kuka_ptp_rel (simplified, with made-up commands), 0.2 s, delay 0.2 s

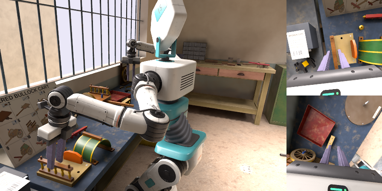R joints 110 43 -90 99 -73 101 -62, 450 -200 988, 0 0 -100, -87 -49 0, 26. L joints 102 135 -87 112 -92 92 -11, 157 625 875, 20 5 -98, 23 -97 0, 32. Torso joints 276. Base. Camera -435 969 1334, 52 -80 -31, -83 -56 4

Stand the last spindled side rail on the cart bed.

L: GRIP(0.0)
